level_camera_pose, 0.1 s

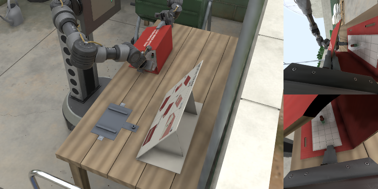R 37 1054 1276, 26 76 60, 92 -2 -38, 0. L 105 934 1486, -50 5 -86, 31 94 -13, 2. Base. Camera 1872, 1 70 71, 100 -1 0
R509763569526576560592498462000 L526734622450505414531594487002 B500500500

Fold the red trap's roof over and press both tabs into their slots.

R509765569525577559592499461000 L525737622451507413546587481000
